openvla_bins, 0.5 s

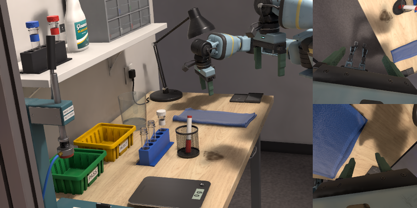R 230 -65 2053, 18 85 50, -38 -41 83, 60. L 367 -115 1474, 8 94 32, -40 -26 88, 110. Camera 702, -8 -95 -32

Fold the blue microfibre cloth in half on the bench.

215 102 131 103 129 141 140 128 128 128 128 128 128 255
